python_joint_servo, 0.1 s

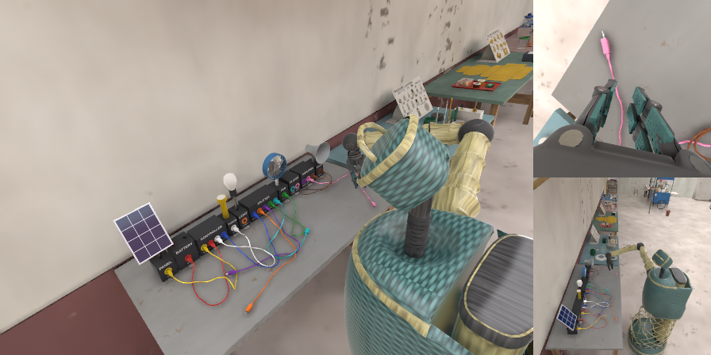R joints 148 76 25 108 -82 -91 -92, 576 -586 83, -18 -10 -98, 88 43 -20, 30. Torso joints 546. Base. Camera -153 532 976, 68 -51 -52, -66 -74 -14
arm.servo_j([2.584, 1.334, 0.439, 1.892, -1.436, -1.589, -1.601])
arm.gripper.move(0.030)
torso.move(0.546)
base.move(0.000, 0.000, 0.000)

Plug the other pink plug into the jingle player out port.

arm.servo_j([2.689, 1.475, 0.426, 1.989, -1.530, -1.637, -1.768])
